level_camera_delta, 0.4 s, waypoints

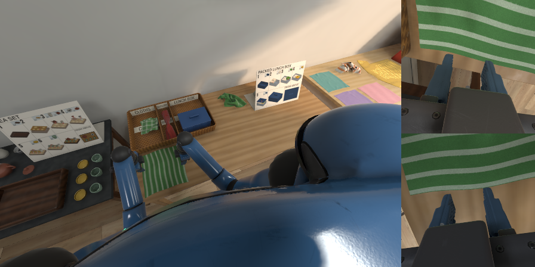R -110 760 284, -17 98 -6, -36 0 93, 42. L -344 757 241, -3 100 9, 35 10 -93, 42. Base. Camera 1597, 0 85 52, 100 0 0

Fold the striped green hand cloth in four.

R483541508507501481500 L507544473489500497500 B500500500
